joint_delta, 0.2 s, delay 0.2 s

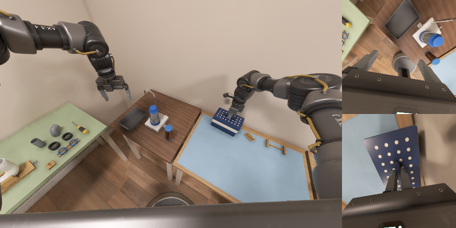R joints 89 35 -118 59 -65 13 66, 615 -423 114, 1 -1 -100, 77 -63 1, 11. L joints 118 23 -128 83 -66 28 148, 597 263 310, 0 0 -100, 0 -100 0, 110. Torso joints 781. Base. Camera 124 0 711, 66 -3 -75, -4 -100 0

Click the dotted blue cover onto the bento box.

R507507506518491493506489 L502501500502499500500500 B500500500
